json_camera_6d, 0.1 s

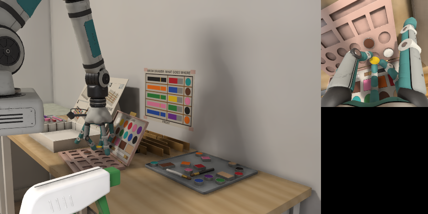R -231 145 1096, -2 99 15, 68 -10 72, 24, tips 0 -20 146, 98 -32 141, 12 17 146, -12 16 146, -97 -31 142. Base. Camera 347, 2 -99 -15
{"arm": {"position": [-0.231, 0.145, 1.096], "rotation": [-0.730, -0.114, 0.674, 0.683, -0.099, 0.723], "gripper": 0.024, "thumb": [0.000, -0.020, 0.146], "index": [0.098, -0.032, 0.141], "middle": [0.012, 0.017, 0.146], "ring": [-0.012, 0.016, 0.146], "little": [-0.097, -0.031, 0.142]}, "base": [0.000, 0.000, 0.000]}

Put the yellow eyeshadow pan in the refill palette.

{"arm": {"position": [-0.231, 0.145, 1.096], "rotation": [-0.730, -0.114, 0.674, 0.683, -0.099, 0.724], "gripper": 0.010, "thumb": [0.000, -0.014, 0.143], "index": [0.102, -0.033, 0.138], "middle": [0.009, 0.013, 0.144], "ring": [-0.009, 0.011, 0.144], "little": [-0.101, -0.033, 0.138]}, "base": [0.000, 0.000, 0.000]}
